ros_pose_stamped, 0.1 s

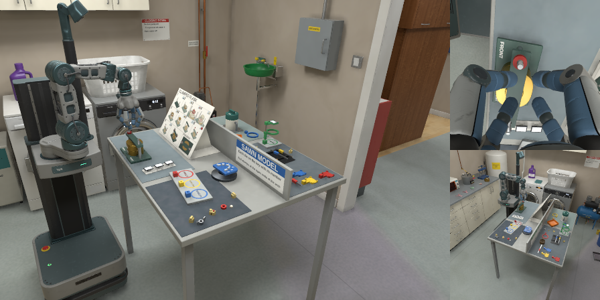R 169 362 1037, 4 6 -100, 59 81 7, 36, tips 0 -27 157, 28 0 157, 0 28 157, -28 0 157. Base. Camera 1748 -125 1667, -74 51 -44, 56 83 3
pose: {position: {x: 0.1685, y: 0.3616, z: 1.0368}, orientation: {x: 0.309, y: 0.950, z: 0.033, w: 0.008}}
gripper: {position: 0.0362}
thumb: {thumb_x: 0.0000, thumb_y: -0.0273, thumb_z: 0.1573}
index: {index_x: 0.0277, index_y: 0.0000, index_z: 0.1572}
middle: {middle_x: 0.0000, middle_y: 0.0279, middle_z: 0.1572}
ring: {ring_x: -0.0279, ring_y: 0.0000, ring_z: 0.1570}
base: {forward: 0.0000, left: 0.0000, turn_left: 0.000}

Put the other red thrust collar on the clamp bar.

pose: {position: {x: 0.2144, y: 0.3784, z: 1.0511}, orientation: {x: 0.344, y: 0.929, z: 0.132, w: 0.026}}
gripper: {position: 0.0361}
thumb: {thumb_x: 0.0000, thumb_y: -0.0275, thumb_z: 0.1580}
index: {index_x: 0.0279, index_y: 0.0000, index_z: 0.1572}
middle: {middle_x: 0.0000, middle_y: 0.0280, middle_z: 0.1572}
ring: {ring_x: -0.0278, ring_y: 0.0000, ring_z: 0.1570}
